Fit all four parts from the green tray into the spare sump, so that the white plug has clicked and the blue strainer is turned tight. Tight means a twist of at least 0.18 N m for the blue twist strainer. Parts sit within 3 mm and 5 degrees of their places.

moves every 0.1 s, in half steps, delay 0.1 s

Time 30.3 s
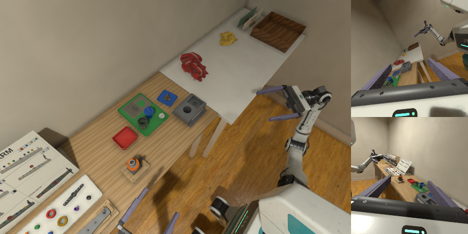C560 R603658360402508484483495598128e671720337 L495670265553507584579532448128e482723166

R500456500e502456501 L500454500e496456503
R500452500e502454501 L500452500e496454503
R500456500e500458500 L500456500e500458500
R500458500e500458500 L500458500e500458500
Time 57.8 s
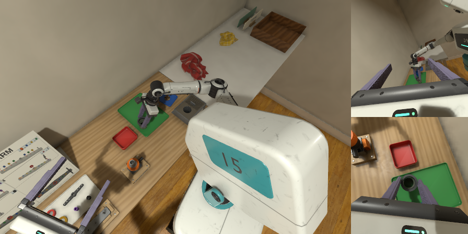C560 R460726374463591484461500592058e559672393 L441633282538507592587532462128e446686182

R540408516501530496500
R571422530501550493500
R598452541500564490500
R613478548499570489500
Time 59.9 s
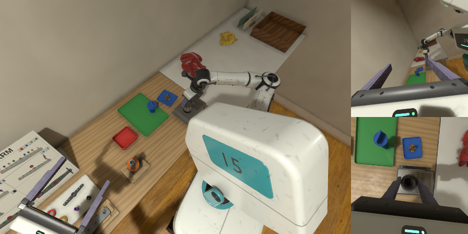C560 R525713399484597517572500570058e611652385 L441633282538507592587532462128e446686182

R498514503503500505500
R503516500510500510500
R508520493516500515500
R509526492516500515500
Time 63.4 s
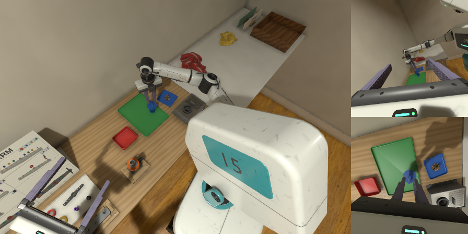C560 R473714401500600500590500544028e546662391 L441633282538507592587532462128e446686182

R500502500
hold
hold
hold
R500514500500498500500
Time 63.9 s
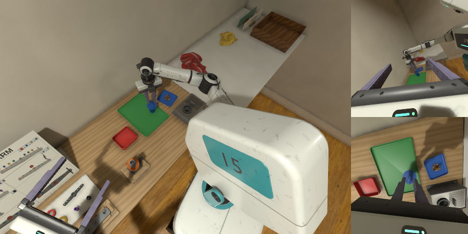C560 R473714401500600500590500544028e546662391 L441633282538507592587532462128e446686182

R499528502
R499536502
R498534499
R500526500
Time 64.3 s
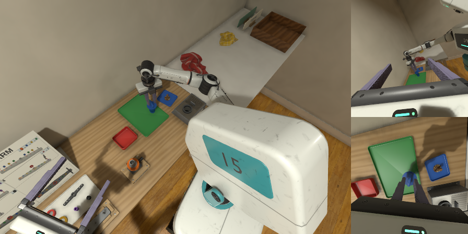C560 R473720401500600500589500545028e547665391 L441633282538507592587532462128e446686182

R499516502
R500508500
hold
hold
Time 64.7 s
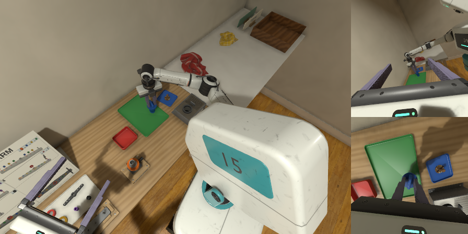C560 R473723401500600500589500545028e547666391 L441633282538507592587532462128e446686182

R500500500500500500472
hold
hold
hold
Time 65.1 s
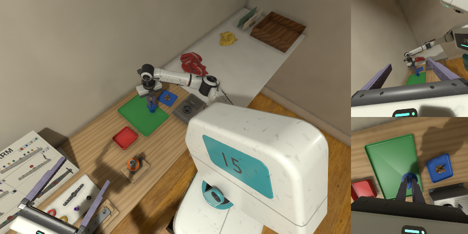C560 R473723401500600500589500545009e547666391 L441633282538507592587532462128e446686182

hold
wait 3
R500480500
R503458500500496500500
R517436498500478500500
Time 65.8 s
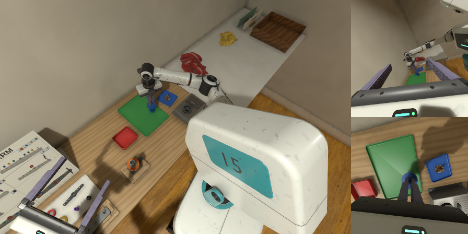C560 R473719401500600500589500546009e547664391 L441633282538507592587532462128e446686182

R532422498500458500500
R545430497500440500500
R551450497501426498500e543466513
R558468494500420497500e556468513
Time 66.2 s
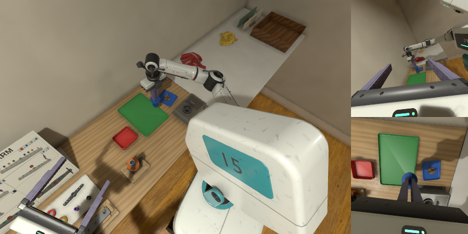C560 R482705400499600501561500579009e555657394 L441633282538507592587532462128e446686182

R563478494498420499500e561486510
R565488495498420499500
R568492495498420499500
R568496495500420497500
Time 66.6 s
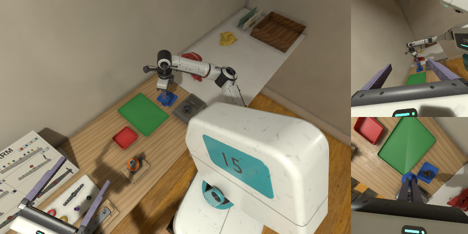C560 R497701399500600500503500600009e569655396 L441633282538507592587532462128e446686182

R566498493500420497500
R566500493498420499500
R568500495498422499500
R571500494498428499500
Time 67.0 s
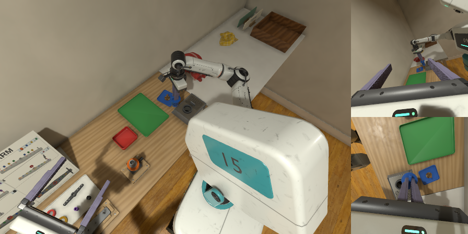C560 R512701398500600500445499584009e584655395 L441633282538507592587532462128e446686182

R571502494498438499500
R565506495501458498500
R552510495501480498500
R530514498498494499500
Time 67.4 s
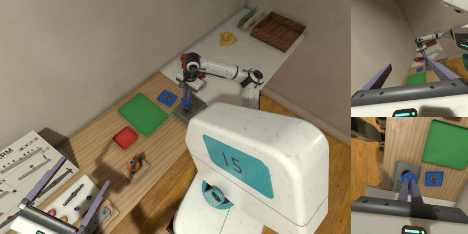C560 R526702397500600501421499561009e598654391 L441633282538507592587532462128e446686182

R510518500
hold
R500504500
hold
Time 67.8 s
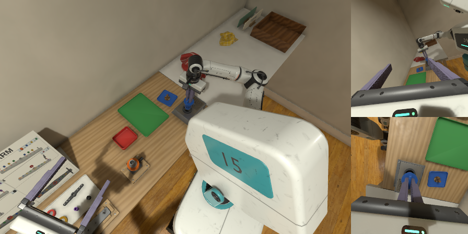C560 R527705397500600500421500561009e600654390 L441633282538507592587532462128e446686182

hold
hold
R499506502
R499514502
R500526500
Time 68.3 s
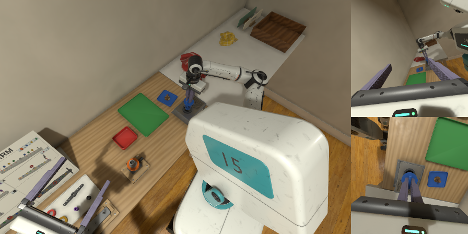C560 R527706397500600500421500561009e600655390 L441633282538507592587532462128e446686182

R501536498
R500544500
R499546502
R500544500
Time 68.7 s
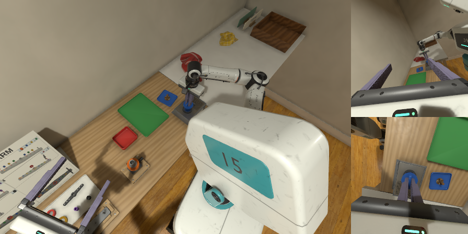C560 R527714397501600500421500561009e601655390 L441633282538507592587532462128e446686182

R500536500
R500528500
R500520500
R500510500
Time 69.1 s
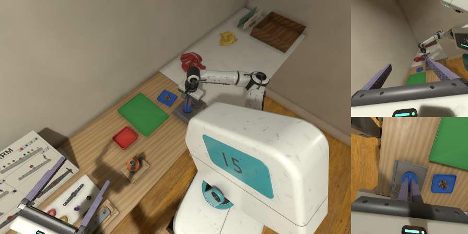C560 R527722397500600500421500561009e602656390 L441633282538507592587532462128e446686182

hold
hold
R500506500502522501500
R500506500502550501500
R500506500500576500500
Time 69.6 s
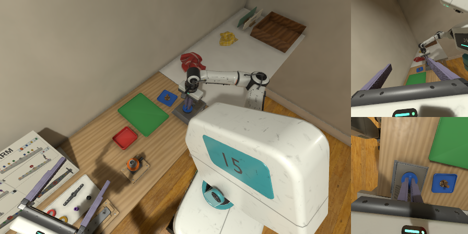C560 R527722397500600500429500570009e602656390 L441633282538507592587532462128e446686182

R500506500500598500500
R500506500500608500500
R500506500500608500500
R500506500500608500500
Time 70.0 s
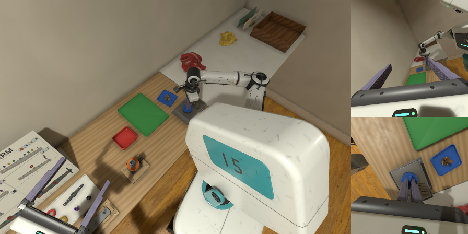C560 R527722397500600500494500600009e602656390 L441633282538507592587532462128e446686182

R500506500500608500500
R500506500500610500500
R500506500502610501500
R500506500502608501500
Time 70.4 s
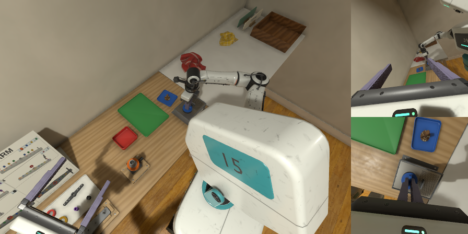C560 R527722397500600500561500579009e602657390 L441633282538507592587532462128e446686182

R499506502502608501500
R499506502502610501500
R499506502502608501500
R499506502502600501500
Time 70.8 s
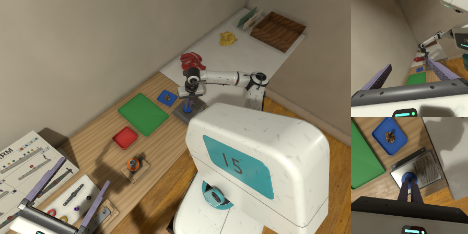C560 R527722397500600500600500498009e602657390 L441633282538507592587532462128e446686182

R500506500502590501500
R500506500502570501500
R500506500502550501500
R499506502502534501500
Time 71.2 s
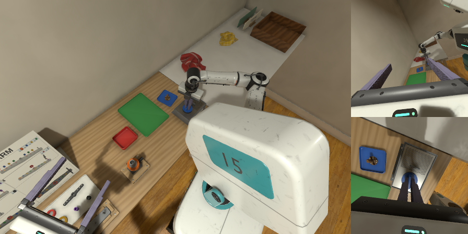C560 R527722397500600500584500445009e602657389 L441633282538507592587532462128e446686182

R499506502502522501500
hold
hold
R500506500500504500517
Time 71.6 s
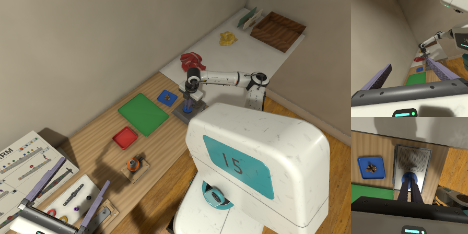C560 R527722397500600500574500433009e602657389 L441633282538507592587532462128e446686182

hold
hold
hold
R500496500
R500482500
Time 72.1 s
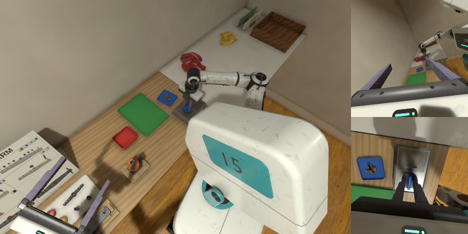C560 R527723397500600500573500432026e602657389 L441633282538507592587532462128e446686182

R499464502502502501500
R498448503509502505500
R498440503517500508500
R498442506521500512500
